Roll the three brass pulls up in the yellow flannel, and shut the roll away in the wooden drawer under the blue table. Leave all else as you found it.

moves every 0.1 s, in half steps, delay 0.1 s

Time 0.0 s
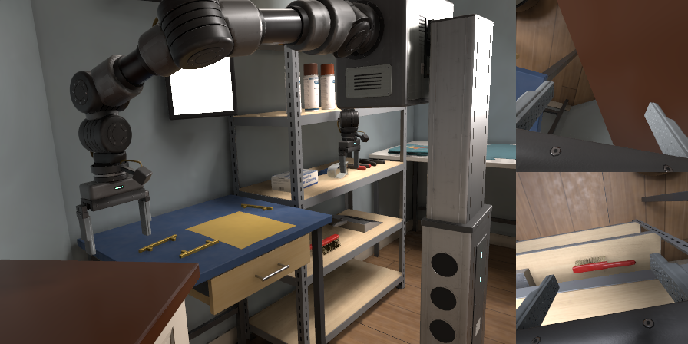C511 R595586665500600500434500425110e650493664 L428569433500600500434500425110e479474412

hold
B500500496
B500500484
B500500468
R503500503 L500498504 B500500452
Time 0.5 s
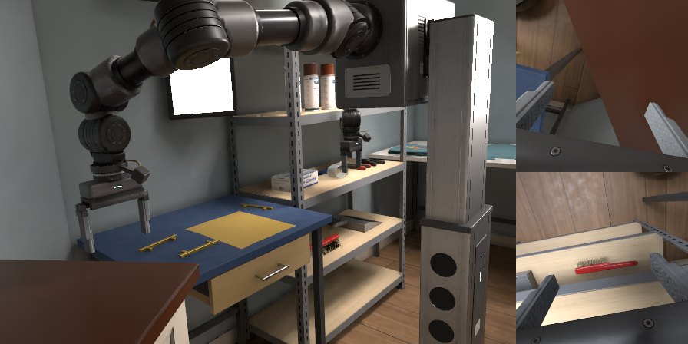C511 R602586665500600500431500428110e656493661 L425569441500600500431500428110e474473417

R505502502 L501498506 B500500441
L501498506 B500500432
B500500427
L501500502 B500500426
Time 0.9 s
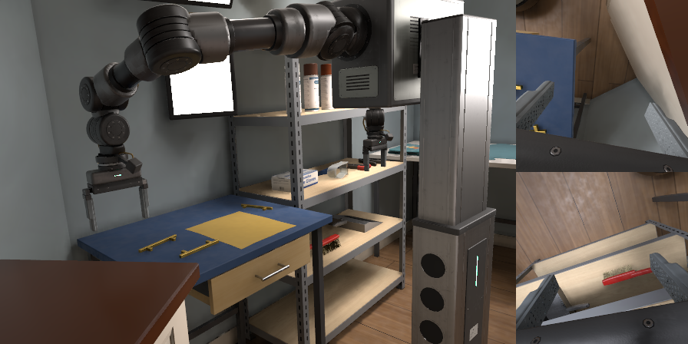C511 R631586663500600500419500442110e684493649 L415569477500600500419500442110e459474444

L500500500 B500500430
B500500437
B500500448
L500500497 B500500462
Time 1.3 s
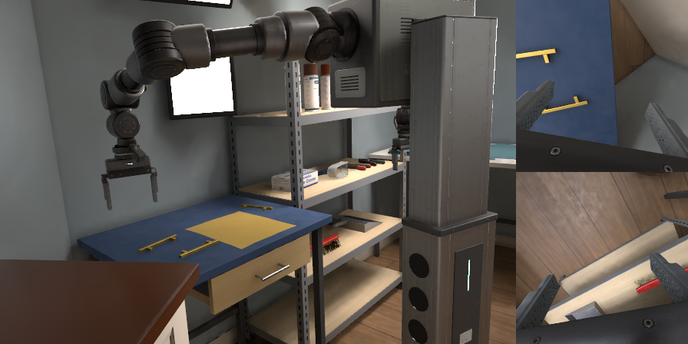C511 R658586655500600500409500458110e708493632 L411569513500600500409500458110e448474472

L498500496 B500500477
R497498500 L498500493
R496498502
hold
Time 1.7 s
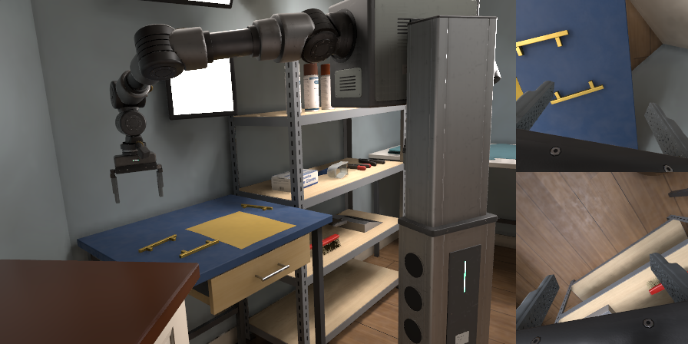C511 R663586653500600500408500462110e712493628 L411569520500600500408500462110e447474478

hold
L500500500
hold
hold
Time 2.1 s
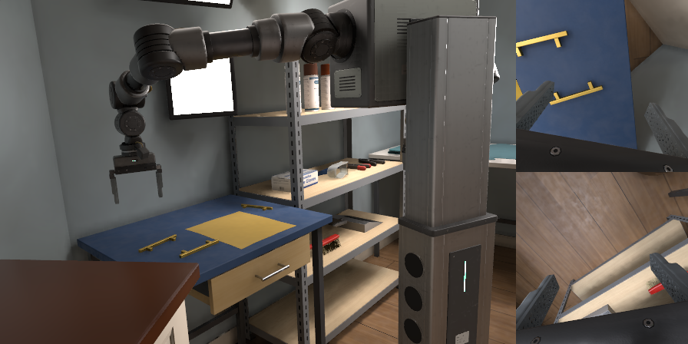C511 R663586653500600500408500462110e712493628 L411569520500600500408500462110e447474478

hold
R476478494500462500491 L528488544500532500493
R453456490500422500483e475468529 L557476587500564500486
R437442490500400500500e460448542 L575468614500582500500
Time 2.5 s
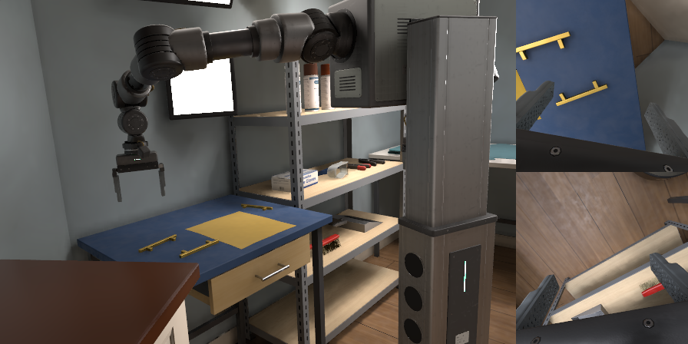C511 R659582652500600500420500441100e710491630 L416567527500600500402500481102e446475481

R437444490500398500483e456438544 L574468613500582500487
R435442486500396500500e452434543 L577468613500584500500e490518569
R439442481500398500492e450436539 L578470606500584500492e491504574
R441440480498398499500e447436536 L584468601500584500500e491490580
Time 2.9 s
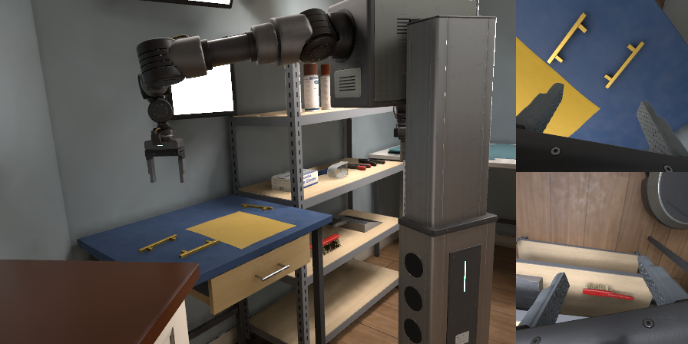C511 R646571650500600501477501403075e701478638 L431561549500600500407500536081e444478493

R442442478498398499491e447440530 L591466596500586500493e491476588
R443442480500400500500e444436528 L598466592498588499500e496468590
R445442478500398500492e446440522 L602466587498590499492e500466596
R445442475500398500500e446442519 L609466580500590500500e505458595
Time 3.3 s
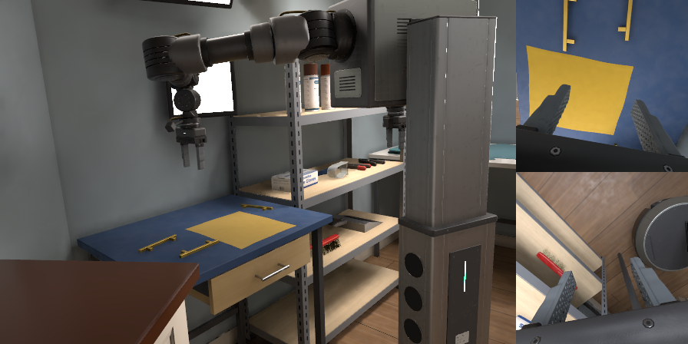C511 R635559645500600501544501410058e690466644 L450554568500600500444500583066e443473510

R444442472498398499491e443434516 L614464573501592498492e511444600
R446442471498398499500e441438512 L616464562501592498500e518430598
R447442469500398500491e445444508 L617464555500592500491e528420602
R450444466500398500500 L622464546500594500500e539420604
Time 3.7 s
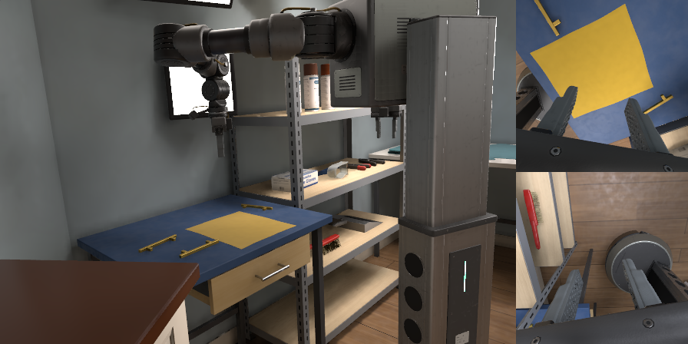C511 R624548640500600500592500460040e679454646 L472547581500600500504500600049e447460530

R451442468500398500492 L627462540498598499492e551418606
R451440468498398499500e445436496 L634460533498602499500e555430601
R454446468498404499500e448434492 L633460524500602500491e560444595
R469464478500436500500e467454492 L634460520501602498500e565460592
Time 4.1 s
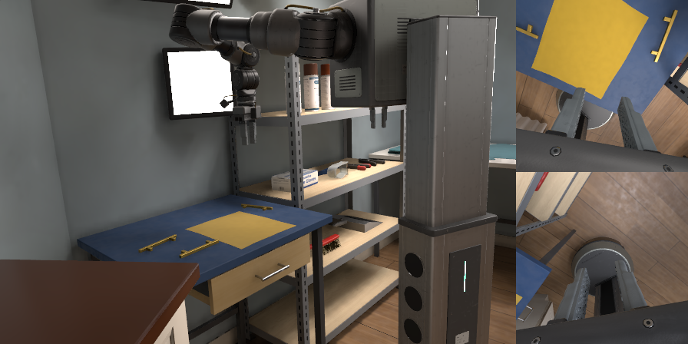C511 R616538634500600500598500520032e671446646 L494541587499600500559501581034e454449545

R488486489499474502500e490482496 L623464515500594497500e569464582
R498498499e503498500 L586476512498564499500
hold
hold
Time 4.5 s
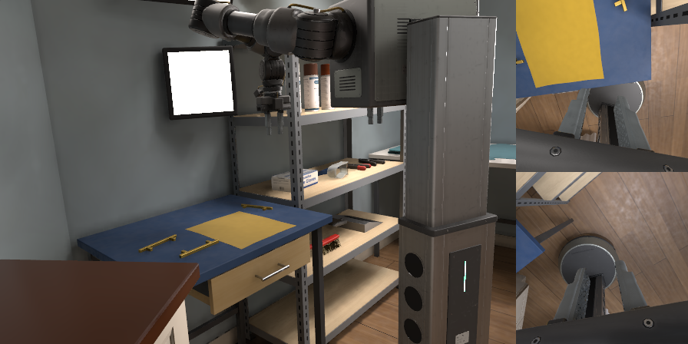C511 R614535632500600500592500539032e667440645 L515535590499600500593501538032e467441562

hold
hold
hold
hold
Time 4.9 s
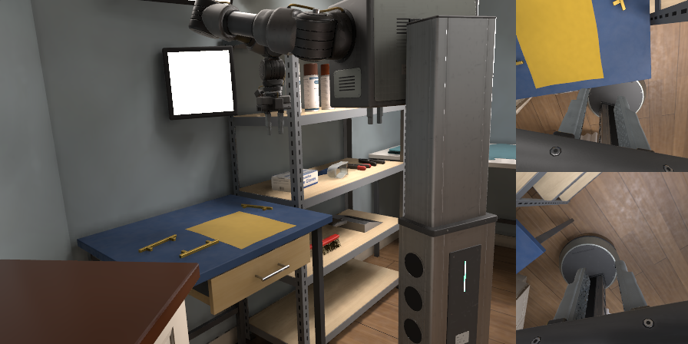C511 R613535632500600500592500538032e667440645 L514535590500600500592500539032e467441562

R504506501e500506500 L503504503e498508499
R503516500e500516500 L502516501e498518499
R498528499e498528499 L498530499e498530499
R497540500e498540499 L498542499e498540499
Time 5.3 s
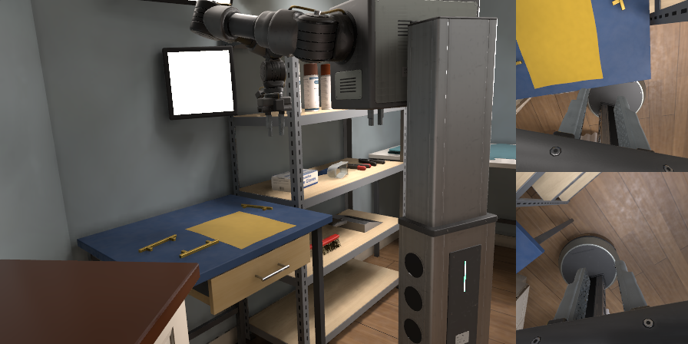C511 R614537632500600500592500538032e667442645 L514537591500600500592500539032e467442562

R499550502e499550502 L500550500e498550499
R502560501e497558503 L502558501e499556502
R503558500e497556503 L502556501e499554502
R501552498e499550502 L500552500e498550499
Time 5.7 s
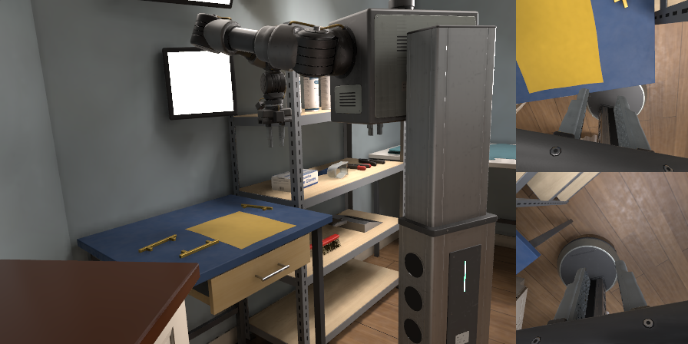C511 R613549632500600500592500538032e667454646 L514549590500600500592500539032e467455562

R498546499e500546500 L498546499e498546499
R498546499e500548500 L498546499e498546499
R500546500e500548500 L500546500e498546499
R502548501e500548500 L502548501e498548499
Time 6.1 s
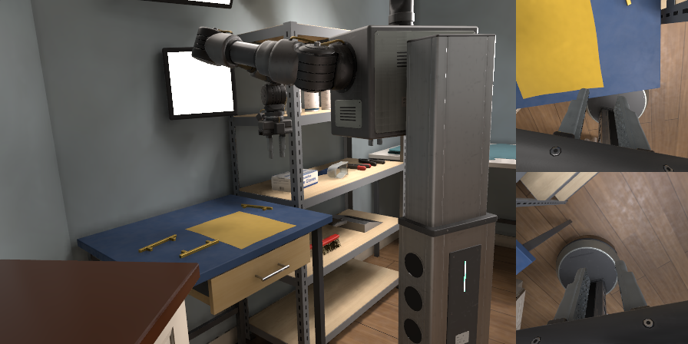C511 R613558632500600500592500538032e667463646 L514558590500600500592500539032e467464562

R502546501e500546500 L502546501e498548499
R500546500e500546500 L500546500e498546499
R500546497e499548502 L498548499e498548499
R500544497e499546502 L498546499e498544499
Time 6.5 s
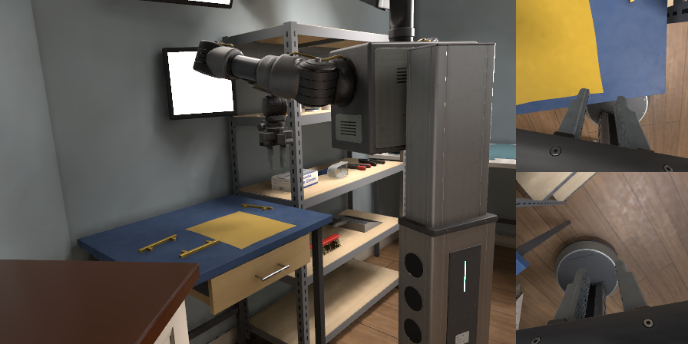C511 R613568632500600500592500538032e667473646 L514568590500600500592500539032e467474562

R500542500e500542500 L500542500e498542499
R502544501e500544500 L501542498e498542499
R500540500e500540500 L503540500e500540497
R500540500e498542499 L500540500e500540497
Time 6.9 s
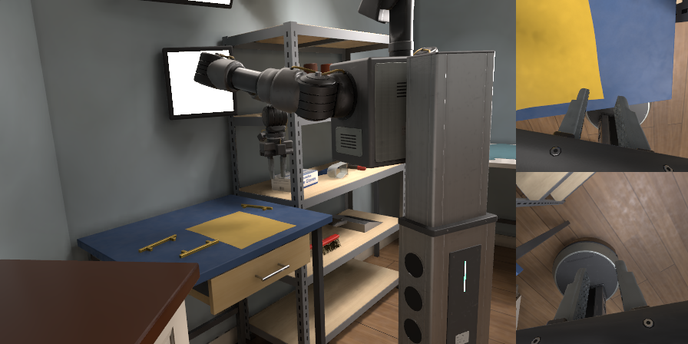C511 R613575632500600500592500538032e667479646 L514575590500600500592500539032e467480562

R500534500e500538497 L500536500e500538497
R500528500e501530498 L500526500e498530496
R500514500e501516498 L500514500e500516497
hold
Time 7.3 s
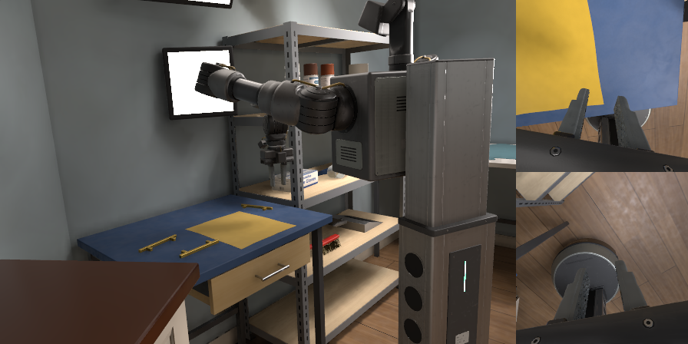C511 R613582632500600500592500538032e667487645 L514581591500600500592500539032e467488562

hold
hold
hold
L485518532500488500500
L469532563500478500500
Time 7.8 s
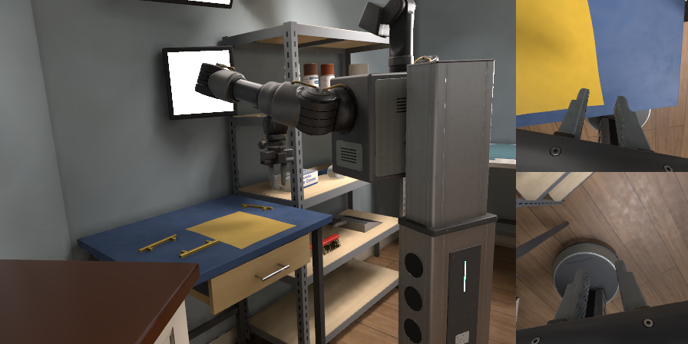C511 R613582632500600500592500538032e667487645 L514582590500600500592500539032e467488562

L458544581500470500500
L457544582501470498500
L457544585501468498500
L457542585500468500500e522532533
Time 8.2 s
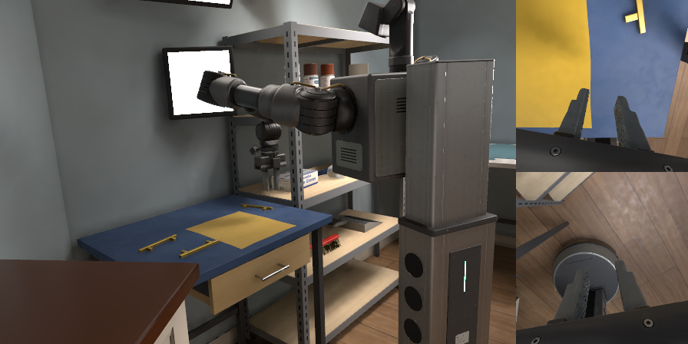C511 R613582632500600500592500538032e667487645 L506590606501600500583500556032e468497566

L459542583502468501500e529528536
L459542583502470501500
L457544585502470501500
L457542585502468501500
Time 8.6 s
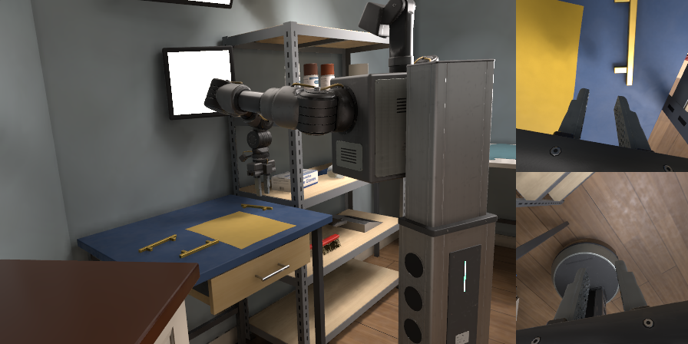C511 R613582632500600500592500538032e667487645 L498598622501600499569500573032e474503574

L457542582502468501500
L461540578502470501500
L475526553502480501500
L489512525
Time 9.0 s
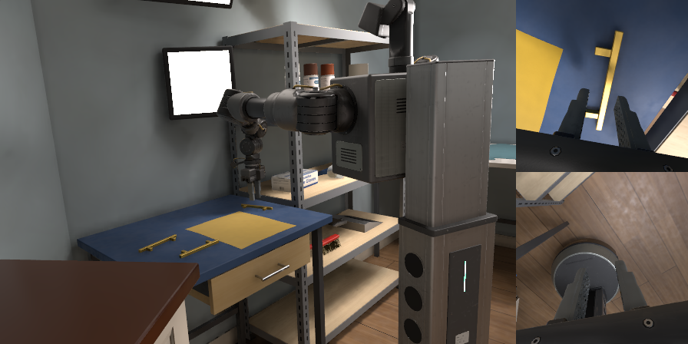C511 R613582632500600500592500538032e667487645 L490606638501600499553500585032e484512583

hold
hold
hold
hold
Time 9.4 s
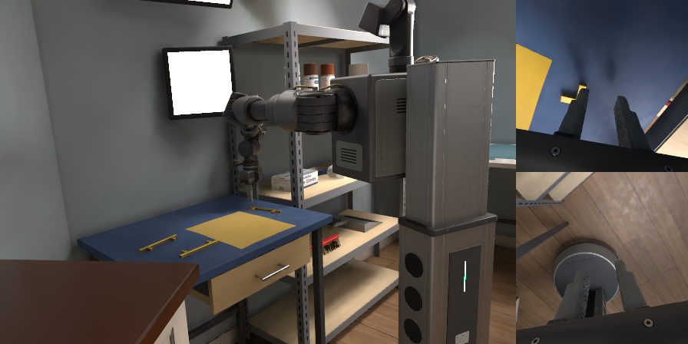C511 R613582632500600500592500538032e667487645 L489607639500600500551500586032e485512583

L514492475500504500500
L525484447500508500500
L532478430501510498500
L531480431501508498500
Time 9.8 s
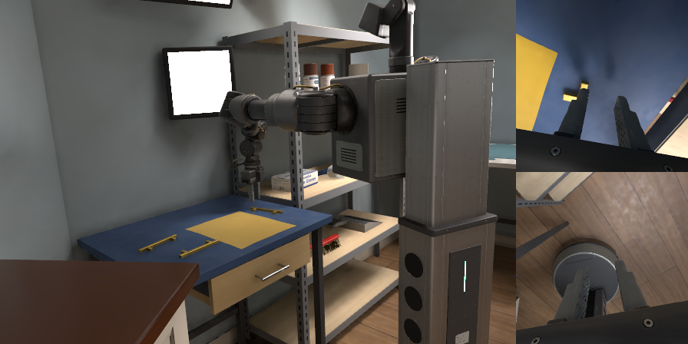C511 R613582632500600500592500538032e667487645 L492605633500600500554500584032e478509578

L520486456
L510494482
L503500500
hold
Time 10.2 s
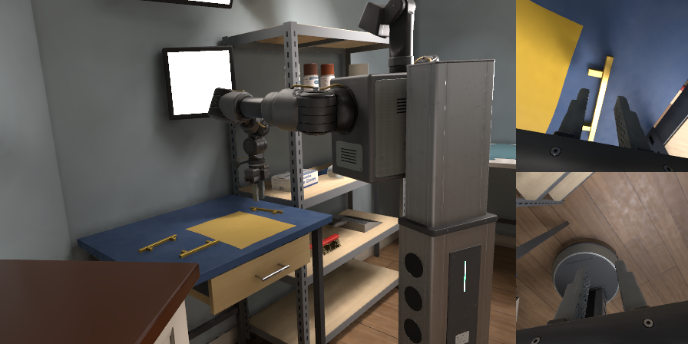C511 R613582632500600500592500538032e667487645 L495603626501600501556499583032e474507574

hold
L520522486
L540542476e508520507
L541550478e506524508
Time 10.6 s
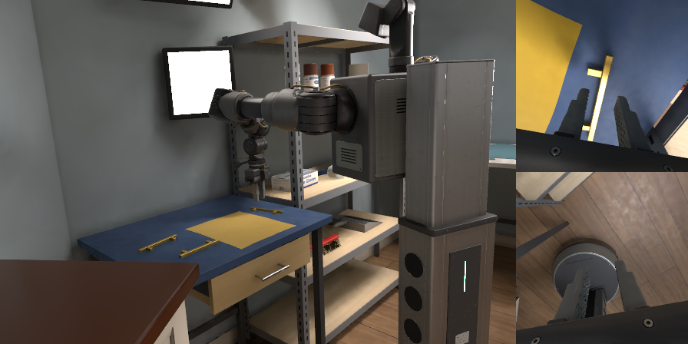C511 R613582632500600500592500538032e667487645 L498605624501600500556499583032e474510575

L525538487500498500500e508520507
L511528494e502520504
L504524495
L498514499
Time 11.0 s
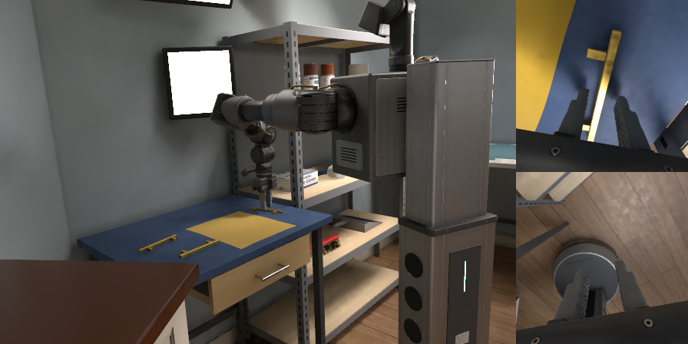C511 R613582632500600500592500538032e667487645 L502613622501600500555499583032e475513576

L500506500
hold
L500500500500500500468
hold
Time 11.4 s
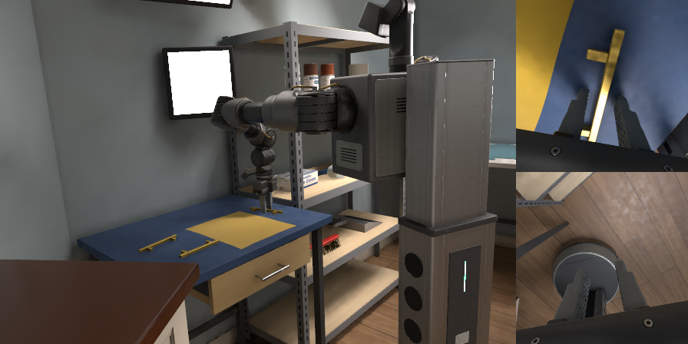C511 R613582632500600500592500538032e667487645 L502614622501600500555499583032e475514576

hold
hold
hold
hold
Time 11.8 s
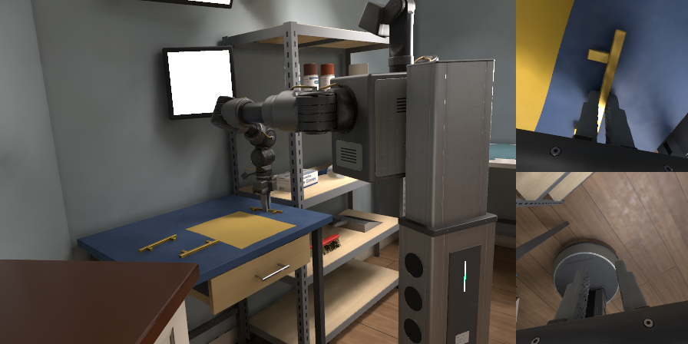C511 R613582632500600500592500538032e667487645 L502614622501600500555499583009e475514576

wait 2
L500468500
L498442496500504500500
L496432480500518500500
L490450460499538502500
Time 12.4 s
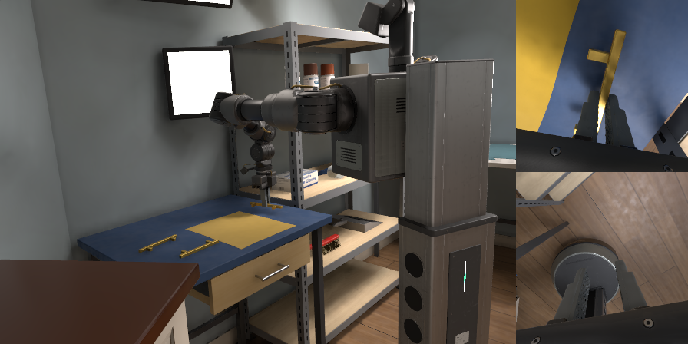C511 R613582632500600500592500538032e667487645 L502606621501600500559499581009e473508574

L482472433500564500500
L476490415500582500500
L473500404500592500500
L473498404500594500500e454478438
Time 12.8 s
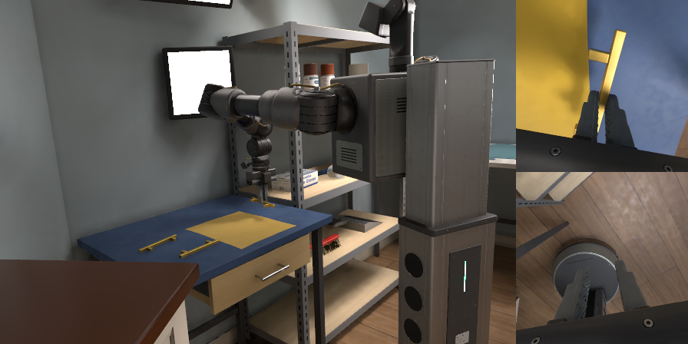C511 R613582632500600500592500538032e667487645 L498602606500600501591500542009e464503564

L474498402498594499500e455480433
L474498402500594500500e456484429
L474500402500594500500e454506425
L474500402500594500500e454514419
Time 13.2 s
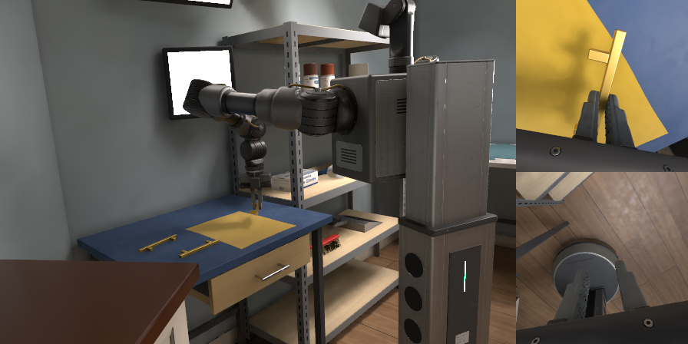C511 R613582632500600500592500538032e667487645 L493602587500600501598500479009e455501550

L474500402500594500500e458516415
L476502409500588500500e467508420
L484498443500558500500e479504445
L493498475
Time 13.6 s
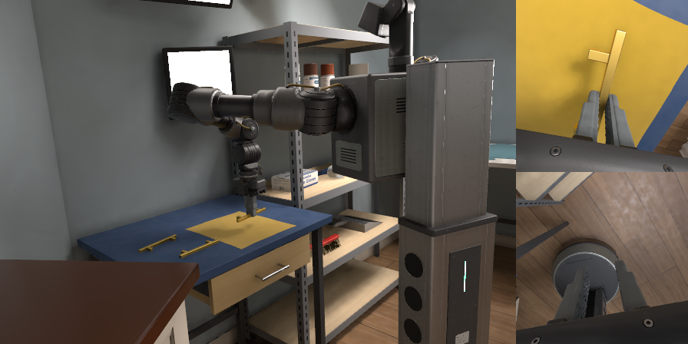C511 R613582632500600500592500538032e667487645 L488602570501600501572500430009e448503534

L500498497
L500498503499500502500
hold
L500500500
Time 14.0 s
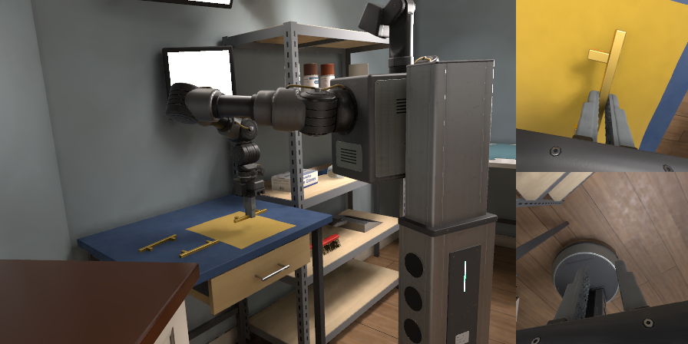C511 R613582632500600500592500538032e667487645 L488602570500600500570500429009e448503534

L494518498
L484552497e492548491
L481566497e491562486
L489552498e495546493
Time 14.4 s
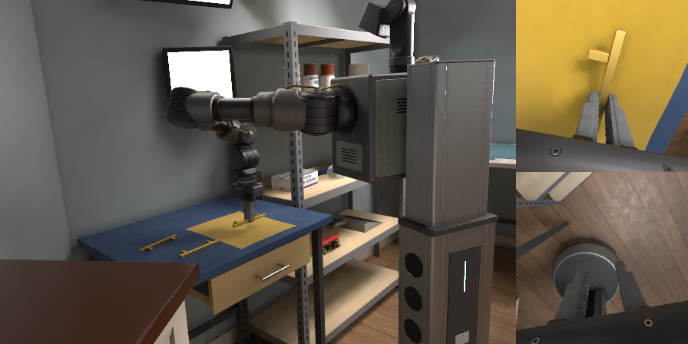C511 R613582632500600500592500538032e667487645 L486610569500600500570499429009e448510533

L496528499501500498516
hold
hold
hold
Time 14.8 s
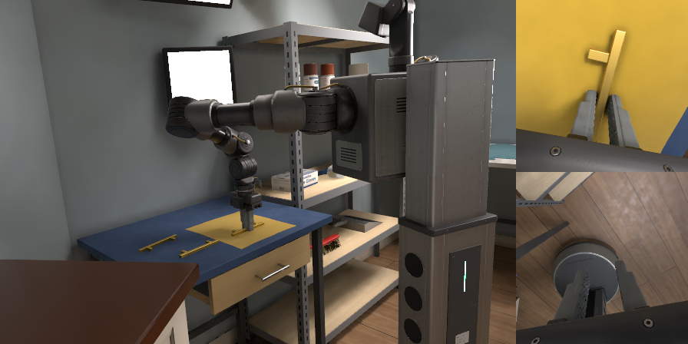C511 R613582632500600500592500538032e667487645 L485614569501600500570499429025e447513533

hold
hold
L500500500
hold
hold
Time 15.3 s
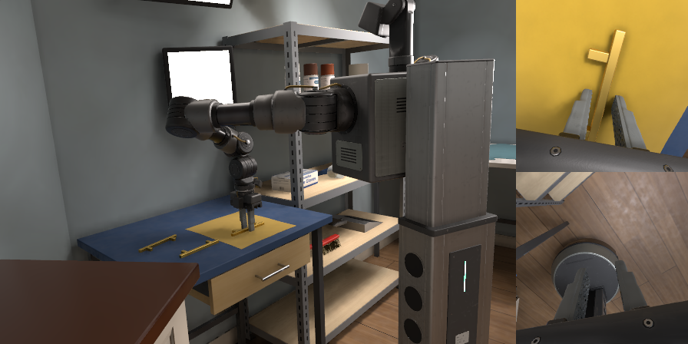C511 R613582632500600500592500538032e667487645 L485614569501600500570499429025e447513533

hold
L498458499
L494420492
L474420472502498501500
L453456445499496502503
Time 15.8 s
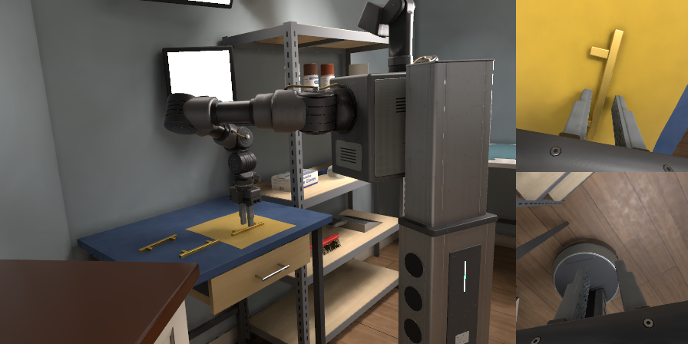C511 R613582632500600500592500538032e667487645 L484604568501600501570500429025e446507527

L433486422
L424500414500496500505
L422504410500494500500
L423504411500494500500
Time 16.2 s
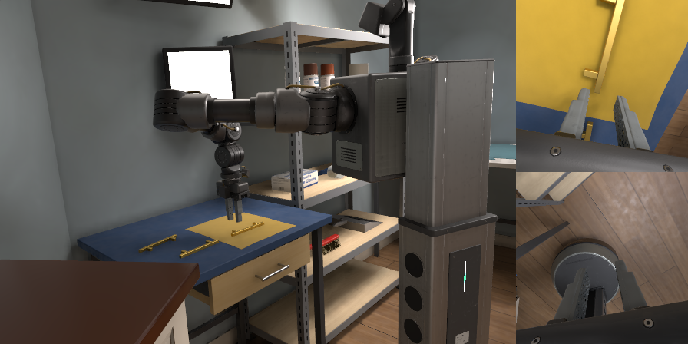C511 R613582632500600500592500538032e667487645 L471601553501600501572500431030e443509502

L424502411499494502500
L427504417
L453504445
hold
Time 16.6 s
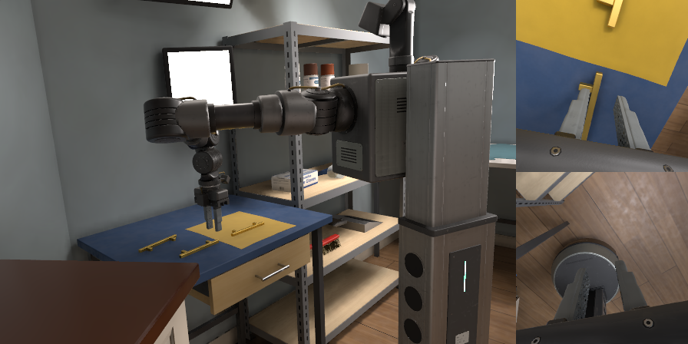C511 R613582632500600500592500538032e667487645 L457602537501600500575500433030e446514480

hold
hold
L502498501500498500500
hold
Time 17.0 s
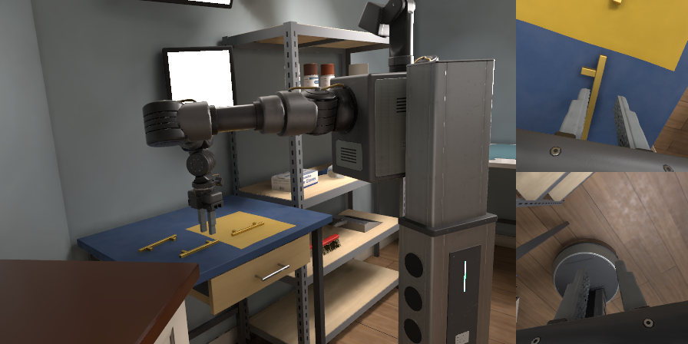C511 R613582632500600500592500538032e667487645 L456602536500600500575500433030e446514480

L500500497
hold
L490512494
L471534482500502500500
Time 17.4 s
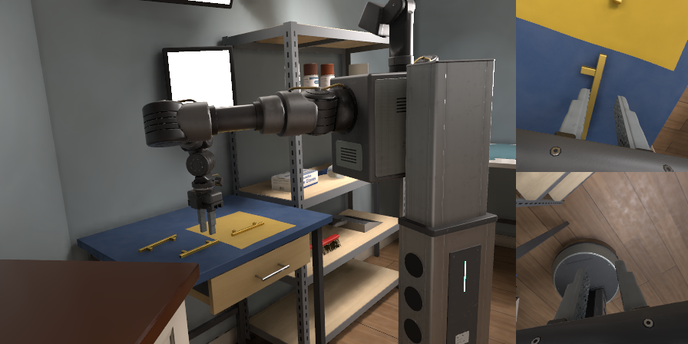C511 R613582632500600500592500538032e667487645 L456602535500600500575500434030e446514479

L460548476
L466548478500502500500
L481536488
L494528495
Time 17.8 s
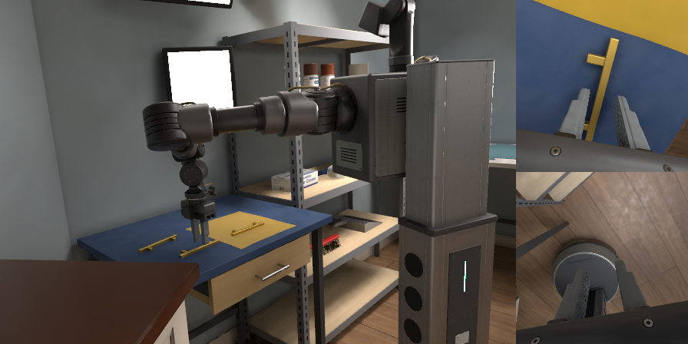C511 R613582632500600500592500538032e667487645 L450610531501600500574499433030e447516477

L500518500
hold
hold
hold
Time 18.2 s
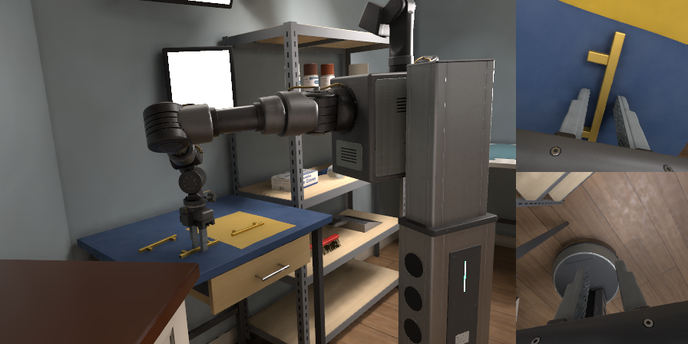C511 R613582632500600500592500538032e667487645 L449614531501600500574499433030e447516478

L500500500500500500469
hold
hold
hold
